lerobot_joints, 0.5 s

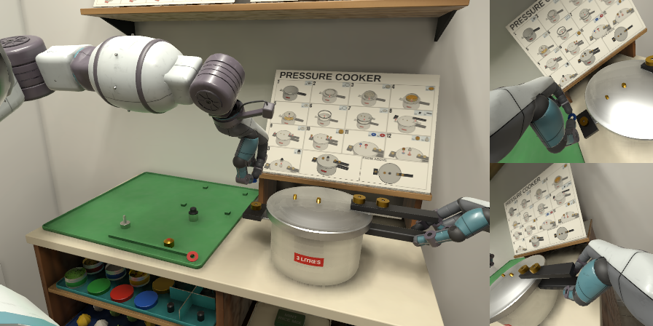R joints 98 61 -54 81 126 -58 9, 828 -326 109, -20 80 -57, 97 25 0, 11, tips 22 37 153, 23 80 154, 9 55 78. L joints 148 34 -99 113 72 -86 90, 731 26 175, -1 0 -100, -98 -18 1, 5, tips 24 -40 134, 27 -74 136, 9 -55 81. Torso joints 291. Base. Camera 137 -352 455, 79 52 -32, 56 -83 1
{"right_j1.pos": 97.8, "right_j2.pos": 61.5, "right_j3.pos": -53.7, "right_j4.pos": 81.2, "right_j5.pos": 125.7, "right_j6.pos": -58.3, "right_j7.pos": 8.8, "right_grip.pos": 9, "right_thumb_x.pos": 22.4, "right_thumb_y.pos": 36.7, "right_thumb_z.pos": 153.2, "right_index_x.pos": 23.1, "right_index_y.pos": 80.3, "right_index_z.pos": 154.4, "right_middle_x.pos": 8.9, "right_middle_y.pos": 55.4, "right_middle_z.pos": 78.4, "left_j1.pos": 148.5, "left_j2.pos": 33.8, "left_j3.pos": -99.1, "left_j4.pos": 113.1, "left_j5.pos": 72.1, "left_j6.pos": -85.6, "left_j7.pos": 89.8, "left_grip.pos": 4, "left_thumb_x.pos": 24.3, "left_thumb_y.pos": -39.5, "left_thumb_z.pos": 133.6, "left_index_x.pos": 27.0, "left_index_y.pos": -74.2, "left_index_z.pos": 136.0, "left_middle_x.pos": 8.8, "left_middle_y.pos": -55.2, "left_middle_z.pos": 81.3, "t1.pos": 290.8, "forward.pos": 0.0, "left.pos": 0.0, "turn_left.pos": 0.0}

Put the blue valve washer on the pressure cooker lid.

{"right_j1.pos": 97.6, "right_j2.pos": 61.4, "right_j3.pos": -53.7, "right_j4.pos": 81.2, "right_j5.pos": 125.7, "right_j6.pos": -58.2, "right_j7.pos": 8.6, "right_grip.pos": 0, "right_thumb_x.pos": 24.6, "right_thumb_y.pos": 66.6, "right_thumb_z.pos": 142.8, "right_index_x.pos": 28.1, "right_index_y.pos": 50.7, "right_index_z.pos": 143.3, "right_middle_x.pos": 8.9, "right_middle_y.pos": 55.5, "right_middle_z.pos": 78.3, "left_j1.pos": 145.6, "left_j2.pos": 24.2, "left_j3.pos": -99.1, "left_j4.pos": 102.9, "left_j5.pos": 70.5, "left_j6.pos": -84.3, "left_j7.pos": 90.0, "left_grip.pos": 0, "left_thumb_x.pos": 24.2, "left_thumb_y.pos": -43.6, "left_thumb_z.pos": 132.4, "left_index_x.pos": 27.7, "left_index_y.pos": -70.0, "left_index_z.pos": 134.1, "left_middle_x.pos": 8.8, "left_middle_y.pos": -55.3, "left_middle_z.pos": 81.2, "t1.pos": 292.5, "forward.pos": -0.1, "left.pos": 0.0, "turn_left.pos": 0.0}
